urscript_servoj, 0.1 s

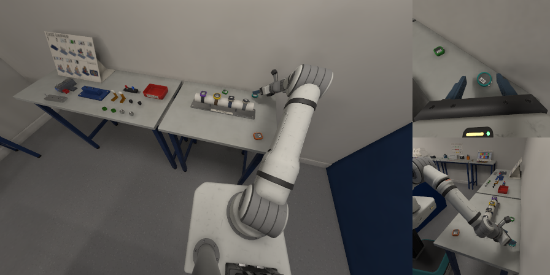R joints 20 57 72 68 40 76, 826 -133 65, 62 41 -67, 55 -84 0, 69. Torso joints 511. Camera -6 157 679, 55 5 -83, 9 -100 0
servoj([0.3426, 0.9893, 1.2634, 1.1862, 0.6904, 1.3320])
rq_move(95)
set_torso([0.511])

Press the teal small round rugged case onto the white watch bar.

servoj([0.3412, 1.0118, 1.2300, 1.1690, 0.7063, 1.3413])
rq_move(118)
